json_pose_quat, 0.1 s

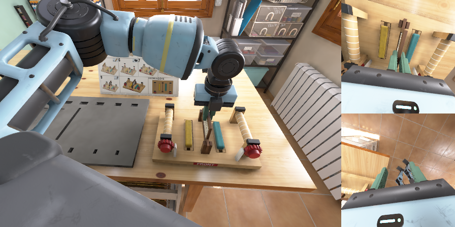R 441 -360 144, -1 1 -100, -64 -77 0, 60. L 504 55 122, 7 3 -100, 34 -94 0, 7. Base. Head 24 45. Camera 144 33 474, 65 29 -71, 40 -91 0
{"right": {"position": [0.441, -0.360, 0.144], "rotation": [0.001, -0.941, 0.339, 0.007], "gripper": 0.060}, "left": {"position": [0.504, 0.055, 0.122], "rotation": [0.008, -0.985, -0.170, -0.039], "gripper": 0.007}, "base": [0.000, 0.000, 0.000], "head": [0.416, 0.784]}

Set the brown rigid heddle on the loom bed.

{"left": {"position": [0.504, 0.055, 0.121], "rotation": [0.007, -0.985, -0.170, -0.039], "gripper": 0.000}}
